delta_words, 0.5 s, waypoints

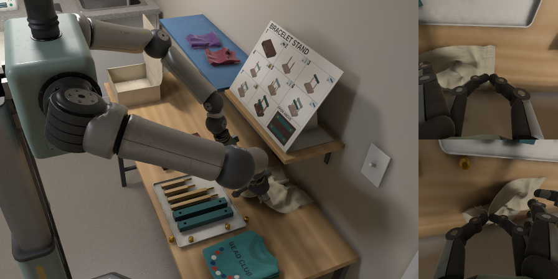R 221 1014 995, 24 88 41, -55 -23 81, 0, tips 0 -9 144, 23 77 145, 0 8 145, -23 77 145. L 135 1025 1171, 35 93 14, -34 -1 94, 0, tips 0 10 145, 23 -98 133, 0 -6 147, -23 -96 135. Base. Camera 1113, 2 61 79, 100 -3 0

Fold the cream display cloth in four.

R left 1 up 1 tipaway 0t500505498i500501500m500491496r500501500 L up 1 near 1 tipaway 0t500495498i500501501m500507497r500501501 B500500500
